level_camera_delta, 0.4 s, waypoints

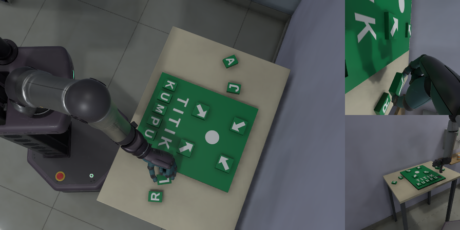R -29 1339 102, 8 69 -72, 99 0 12, 28, tips 15 15 124, 15 73 125, 7 44 67, -9 40 59, -21 39 53. Base. Camera 1395, 0 97 23, 100 0 0

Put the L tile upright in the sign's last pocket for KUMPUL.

R488498515501461499485t501516498i502485497m500501496r499502497l500501499 B500500500
